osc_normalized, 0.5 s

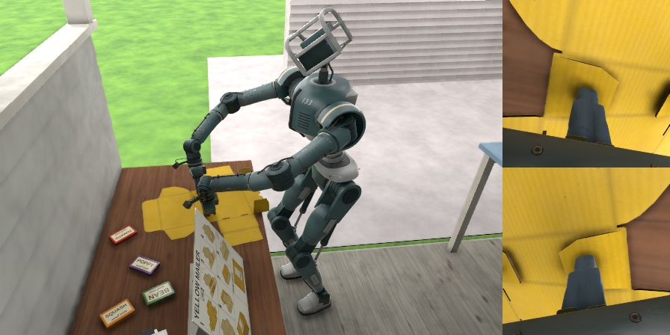R 560 -70 803, 0 35 -94, 1 -94 -35, 0. L 556 90 802, -1 -34 -94, 1 -94 34, 0. Base. Camera 741 1298 1839, -25 -79 -56, -95 30 0

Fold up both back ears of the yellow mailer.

[-0.023, 0.009, 0.086, -0.028, 0.003, -0.015, 0.64, -0.007, -0.020, 0.089, 0.037, -0.001, -0.012, 0.45, 0.000, 0.000, 0.000]
